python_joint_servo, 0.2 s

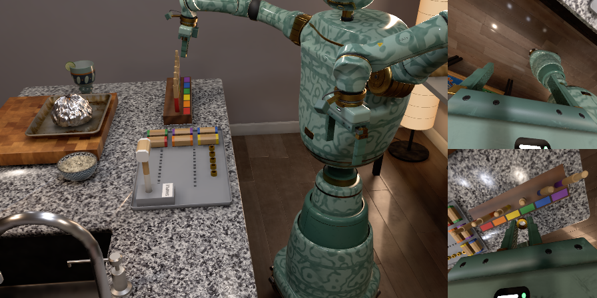R joints 110 83 -93 94 123 -114 74, 432 -545 224, 17 -9 -98, -45 -89 0, 20. L joints 18 135 -13 127 153 -81 41, 297 402 273, 0 0 -100, 0 -100 0, 110. Torso joints 386. Base. Camera 870 1189 837, -28 -81 -52, -94 34 -2
right.servo_j([1.922, 1.455, -1.624, 1.633, 2.152, -1.989, 1.290])
right.gripper.move(0.020)
left.servo_j([0.316, 2.359, -0.235, 2.214, 2.664, -1.422, 0.724])
left.gripper.move(0.110)
torso.move(0.386)
base.move(0.000, 0.000, 0.000)

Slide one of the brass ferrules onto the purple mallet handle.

right.servo_j([1.910, 1.478, -1.592, 1.494, 2.127, -1.991, 1.156])
right.gripper.move(0.000)
